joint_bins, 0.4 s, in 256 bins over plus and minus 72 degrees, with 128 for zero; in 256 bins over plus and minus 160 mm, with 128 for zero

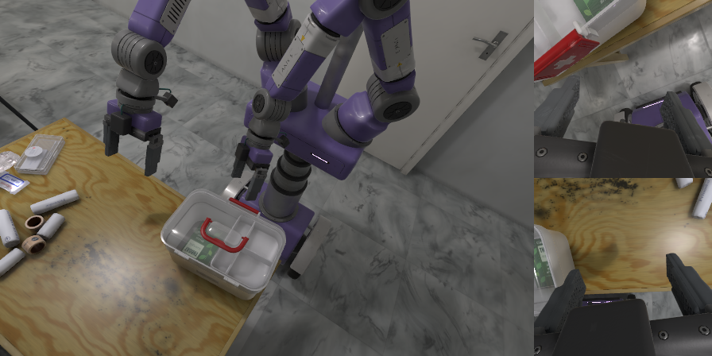R joints -7 30 -19 105 -11 25 -8, 527 -244 204, 34 4 -94, 11 -99 -1, 94. L joints -51 49 -13 128 -85 22 85, 360 -40 114, 37 5 -93, -56 -78 -27, 94. Torso joints 221. Camera 776 149 695, -62 -20 -76, -50 84 20

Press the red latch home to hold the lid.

128 128 128 128 128 128 128 255 165 114 165 114 188 157 56 255 129
